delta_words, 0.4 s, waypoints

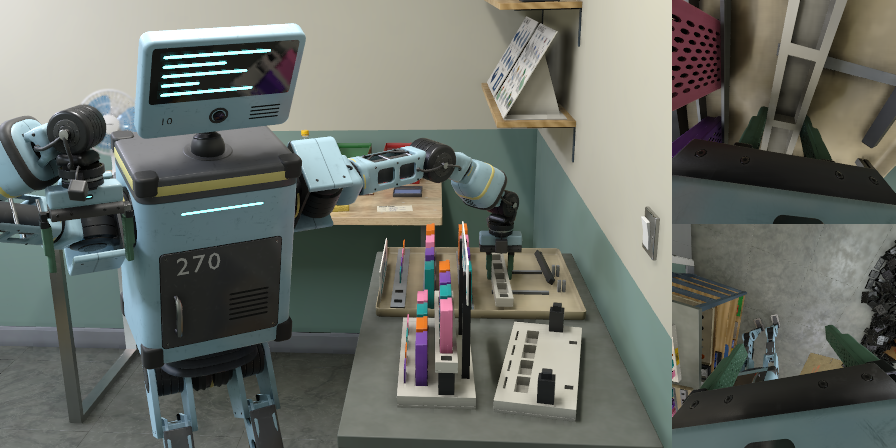R -404 423 1275, -1 100 0, -91 -1 -42, 110. L 428 805 2186, 0 100 1, 99 0 -12, 44. Base. Camera 833, -1 28 96, 100 3 0

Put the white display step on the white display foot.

L up 9 near 1 close 10 B500500500
